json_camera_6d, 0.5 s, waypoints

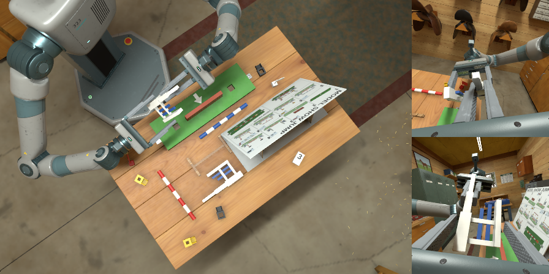R -155 -96 1268, 75 -66 4, 63 74 23, 106. L -137 -142 1217, -77 57 29, -63 -74 -23, 16. Base. Camera 2292, 1 -14 -99
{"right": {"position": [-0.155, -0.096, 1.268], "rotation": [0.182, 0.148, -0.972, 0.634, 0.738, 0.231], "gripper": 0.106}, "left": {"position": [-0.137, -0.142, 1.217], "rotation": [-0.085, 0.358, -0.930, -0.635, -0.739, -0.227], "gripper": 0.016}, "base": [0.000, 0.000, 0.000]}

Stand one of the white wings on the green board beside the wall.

{"right": {"position": [-0.177, -0.072, 1.264], "rotation": [0.188, 0.143, -0.972, 0.624, 0.747, 0.230], "gripper": 0.106}, "left": {"position": [-0.136, -0.142, 1.217], "rotation": [-0.083, 0.357, -0.930, -0.634, -0.739, -0.227], "gripper": 0.000}, "base": [0.000, 0.000, 0.000]}
